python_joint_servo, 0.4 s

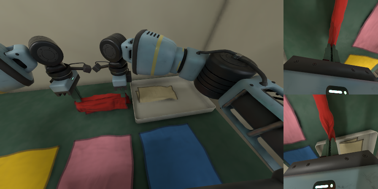R joints 127 1 -87 69 94 -94 -25, 546 52 123, 1 1 -100, 100 6 1, 3. L joints 126 46 -85 99 94 -97 -33, 533 249 124, 0 0 -100, -100 -7 0, 3. Torso joints 339. Base. Head -5 45. Camera 217 -7 442, 70 -6 -71, -9 -100 0
right.servo_j([2.215, 0.011, -1.514, 1.209, 1.636, -1.641, -0.429])
right.gripper.move(0.003)
left.servo_j([2.198, 0.811, -1.490, 1.728, 1.642, -1.701, -0.573])
left.gripper.move(0.003)
torso.move(0.339)
base.move(0.000, 0.000, 0.000)
head.move(-0.089, 0.785)

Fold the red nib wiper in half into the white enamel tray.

right.servo_j([2.266, 0.060, -1.477, 1.248, 1.638, -1.676, -0.442])
right.gripper.move(0.000)
left.servo_j([2.247, 0.760, -1.452, 1.704, 1.662, -1.746, -0.533])
left.gripper.move(0.000)
